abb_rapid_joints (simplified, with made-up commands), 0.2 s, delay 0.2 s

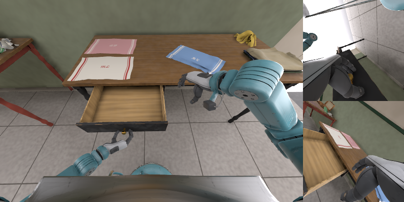R joints 48 42 -32 143 42 -94 39, 443 -148 950, 14 7 -99, 90 40 16, 72, tips 15 3 124, 21 91 126, 4 90 125. L joints -17 41 -29 115 15 -1 -73, 358 162 689, 90 -1 -44, 2 100 1, 52, tips 15 -13 125, 21 -80 125, 4 -80 126. Torso joints 236. Base. Head 0 55. Camera 170 0 1279, 57 0 -82, 0 -100 0
T_ROB_R: MoveAbsJ [47.9,41.7,-32.2,142.8,41.9,-94.2,39.4], v10, fine, tool0;
T_ROB_R: g_MoveTo 72.0;
T_ROB_R: Set_thumb [14.8,3.3,124.3];
T_ROB_R: Set_index [21.2,90.7,125.6];
T_ROB_R: Set_middle [3.8,90.0,125.0];
T_ROB_L: MoveAbsJ [-17.5,40.7,-29.5,115.0,15.4,-0.6,-73.2], v10, fine, tool0;
T_ROB_L: g_MoveTo 52.0;
T_ROB_L: Set_thumb [14.6,-13.1,124.5];
T_ROB_L: Set_index [20.8,-80.0,125.3];
T_ROB_L: Set_middle [3.9,-80.3,125.7];
Set_torso [236.0];
Set_base [0.0,0.0,0.0];
Set_head [-0.1,55.0];

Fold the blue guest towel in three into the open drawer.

T_ROB_R: g_MoveTo 71.7;
T_ROB_R: Set_thumb [15.2,2.6,124.9];
T_ROB_R: Set_index [21.2,90.5,125.7];
T_ROB_R: Set_middle [3.8,90.1,124.9];
T_ROB_L: MoveAbsJ [-25.0,40.2,-26.4,119.0,13.3,0.1,-74.6], v150, fine, tool0;
T_ROB_L: g_MoveTo 52.5;
T_ROB_L: Set_thumb [14.7,-13.2,124.5];
T_ROB_L: Set_index [20.8,-79.9,125.3];
T_ROB_L: Set_middle [3.9,-80.7,125.1];
Set_base [-0.2,0.0,0.0];
